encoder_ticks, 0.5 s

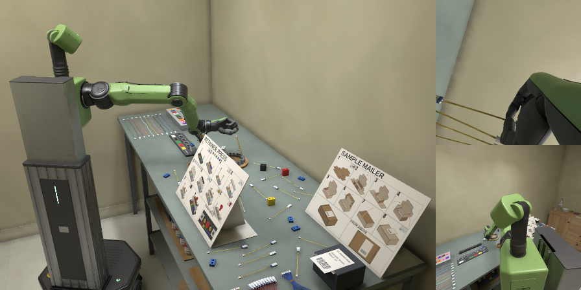R joints -53 96 88 -86 69, 286 -767 163, -49 -86 -14, 82 -51 25, 0, tips 17 39 106, 19 52 107, 7 43 70, -10 41 62. Torso joints 661. Base. Camera -1563 -915 913, 91 12 -41, 13 -99 -1
1447,3142,3050,1068,2839,0,17,39,106,19,52,107,7,43,70,-10,41,62,661,0,0,2048

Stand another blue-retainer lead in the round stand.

1456,3134,3047,1078,2827,1,17,39,105,19,51,107,7,43,70,-10,41,62,661,0,0,2048
